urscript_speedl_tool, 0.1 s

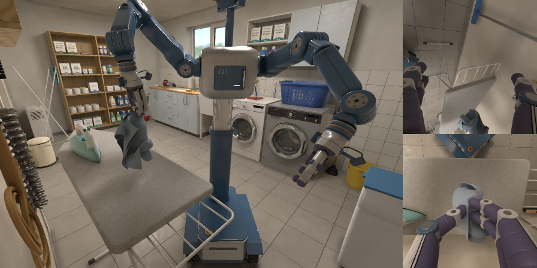R -232 160 680, 12 99 8, 74 -3 -67, 0, tips 0 -11 146, 12 6 147, -12 6 147. L 267 285 421, -57 79 -20, -44 -50 -75, 126, tips 0 75 145, 12 -74 147, -12 -74 147. Camera 1296, 0 34 94, 100 0 0

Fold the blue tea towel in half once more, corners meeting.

speedl(in_tool([-0.011, 0.082, -0.129, 0.07, -0.13, 0.06]), a=5) # right
rq_move(255) # right
set_thumb([0.000, 0.000, 0.000]) # right
set_index([0.000, 0.000, 0.000]) # right
set_middle([0.000, 0.000, 0.000]) # right
speedl(in_tool([0.000, 0.000, 0.000, 0.00, 0.00, 0.00]), a=5) # left
rq_move(0) # left
set_thumb([0.000, 0.000, 0.000]) # left
set_index([0.000, 0.000, 0.000]) # left
set_middle([0.000, 0.000, 0.000]) # left
